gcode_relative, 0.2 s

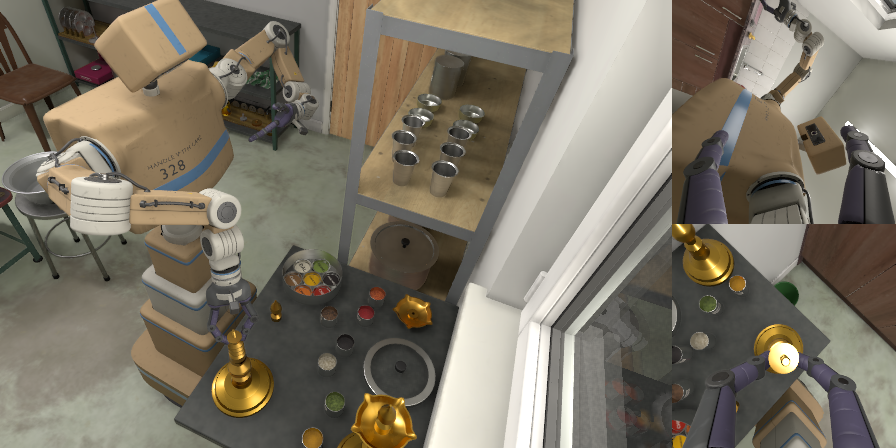R 462 -315 245, 24 -30 -93, -70 -72 5, 17, tips 0 -18 146, 0 16 146. L 182 237 406, -7 -97 21, 51 15 84, 126, tips 0 75 146, 0 -74 147. Base. Camera 837 -690 1119, -28 65 -70, 89 45 7

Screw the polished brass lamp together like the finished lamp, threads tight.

T1 G91 G1 X1.2 Y-0.7 Z0.6 A6.5 B5.7 C-13.0 S1.9
